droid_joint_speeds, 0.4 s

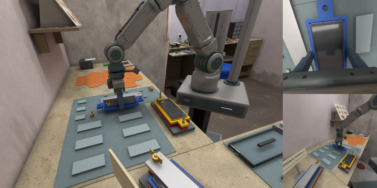R joints 42 30 1 104 -1 46 8, 442 -327 39, 0 0 -100, 74 68 0, 84. Torso joints 419. Base. Camera 879 37 371, -77 -43 -47, -47 88 -4

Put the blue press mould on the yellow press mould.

[-0.49, -0.54, -0.18, 0.44, 0.08, 0.12, 1.71, 0.42, -0.001, 0.000, 0.000, 0.000]
